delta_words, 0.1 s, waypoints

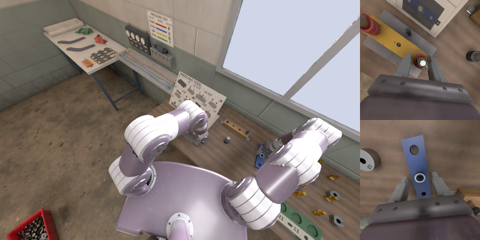R 561 852 276, 0 100 0, -88 0 47, 60. L 139 815 413, 12 91 40, 96 1 -29, 44. Base. Camera 898, 0 84 55, 100 0 0

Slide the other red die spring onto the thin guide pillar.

R down 15 away 5 tipaway 0 L right 1 up 1 away 1 tipaway 0 open 5 B500500501
